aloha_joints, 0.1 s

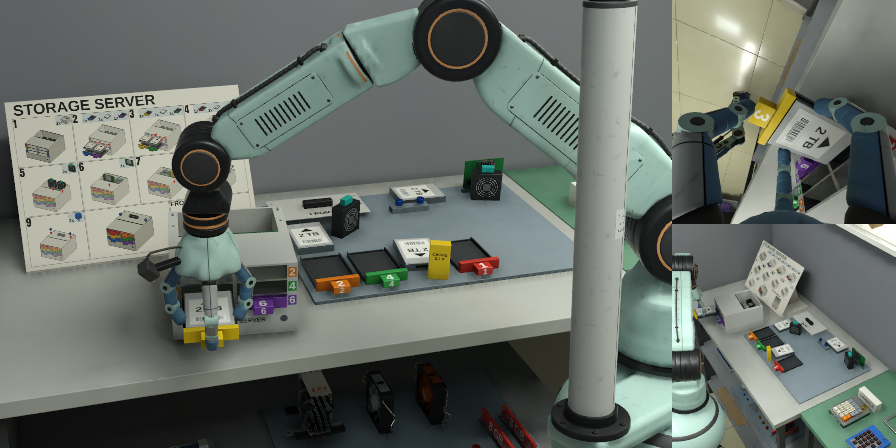R joints -52 41 79 -9 55 82, 362 465 97, 3 -1 -100, 90 -43 3, 76, tips 0 -44 146, 40 23 147, -40 24 147. Torso joints 284. Base. Camera -618 955 763, 74 -53 -43, -57 -82 2
[-0.907, 0.723, 1.371, -0.162, 0.967, 1.435, 0.53, 0.000, -0.044, 0.146, 0.040, 0.023, 0.147, -0.040, 0.024, 0.147, 0.284, 0.000, 0.000, 0.000]

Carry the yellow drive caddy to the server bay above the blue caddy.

[-0.902, 0.720, 1.373, -0.174, 0.962, 1.437, 0.43, 0.000, -0.031, 0.144, 0.016, 0.013, 0.141, -0.017, 0.013, 0.141, 0.284, 0.000, 0.000, 0.000]
